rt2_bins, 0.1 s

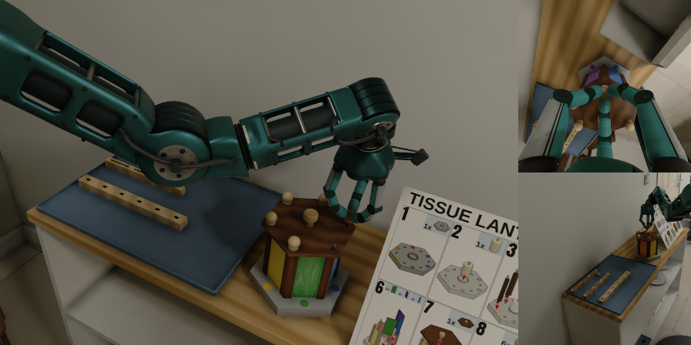R 254 -553 189, 0 0 -100, -89 46 0, 11, tips 0 -13 151, 12 7 152, -12 7 151. Base. Camera -337 -365 668, 82 -3 -57, 2 -100 8

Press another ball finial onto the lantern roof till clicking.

0 128 128 128 128 128 128 196 128 128 128 128 128 128 128 128 128 128 128 128
